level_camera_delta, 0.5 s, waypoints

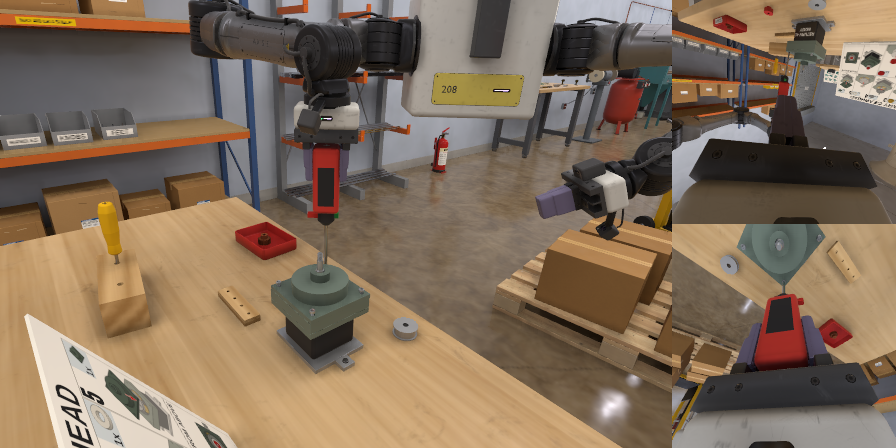R -11 180 616, 0 100 1, -100 0 2, 42. L 362 236 628, -91 42 4, -5 0 -100, 0. Base. Camera 467, 1 41 91, 100 -2 0

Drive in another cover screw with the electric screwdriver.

R500488501499491501490 L501500501500500500501 B500500500
